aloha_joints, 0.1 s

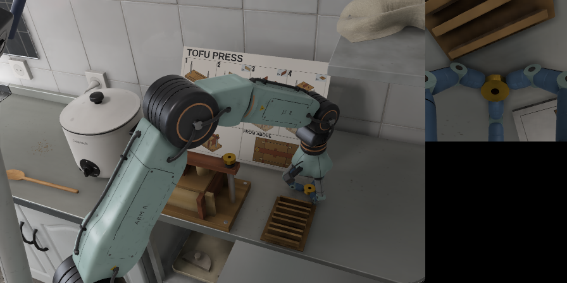R joints 16 23 86 4 59 -72, 509 -145 0, 1 1 -100, 59 80 1, 26, tips 0 -22 131, 18 10 130, -18 10 131. Torso joints 123. Base. Camera -167 -479 774, 56 54 -63, 64 -76 -9
[0.286, 0.403, 1.499, 0.078, 1.032, -1.255, 0.19, 0.000, -0.022, 0.131, 0.018, 0.010, 0.130, -0.018, 0.010, 0.131, 0.123, 0.000, 0.000, 0.000]

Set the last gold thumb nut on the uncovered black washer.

[0.286, 0.404, 1.499, 0.078, 1.032, -1.255, 0.19, 0.000, -0.024, 0.133, 0.018, 0.010, 0.131, -0.018, 0.010, 0.132, 0.123, 0.000, 0.000, 0.000]
